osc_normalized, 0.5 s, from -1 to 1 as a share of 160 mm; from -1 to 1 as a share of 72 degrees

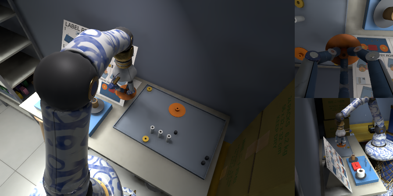R 480 -64 156, 1 -1 -100, 75 67 0, 15, tips 0 -16 146, 13 8 146, -12 8 145. Camera -12 -192 756, 61 5 -79, 12 -99 4

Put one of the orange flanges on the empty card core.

[-0.159, 0.694, -0.008, 0.002, 0.006, -0.014, 1.00, 0.000, 0.000, 0.000, 0.006, -0.007, 0.001, -0.005, -0.007, 0.005]
